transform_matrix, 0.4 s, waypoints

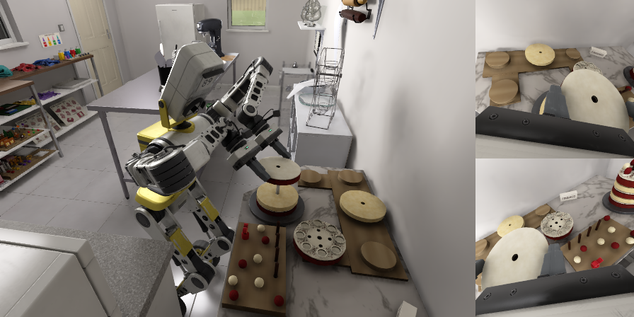R 419 -76 197, 81 -12 -58, -14 -99 1, 0. L 440 77 197, 81 -10 -58, -12 -99 0, 0. Base. Camera 641 -698 676, -39 75 -53, 89 45 0
right matrix: 0.572 -0.138 0.809 0.419 -0.075 -0.990 -0.116 -0.076 0.817 0.006 -0.577 0.197; gripper: 0.000
left matrix: 0.570 -0.125 0.812 0.440 -0.075 -0.992 -0.100 0.077 0.818 -0.004 -0.575 0.197; gripper: 0.000
base: 0.000 0.000 0.000

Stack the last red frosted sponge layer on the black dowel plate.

right matrix: 0.569 -0.135 0.811 0.419 -0.075 -0.991 -0.112 -0.075 0.819 0.003 -0.574 0.198
left matrix: 0.568 -0.129 0.813 0.439 -0.076 -0.992 -0.105 0.076 0.819 -0.002 -0.573 0.198; gripper: 0.001
base: 0.000 0.000 0.056
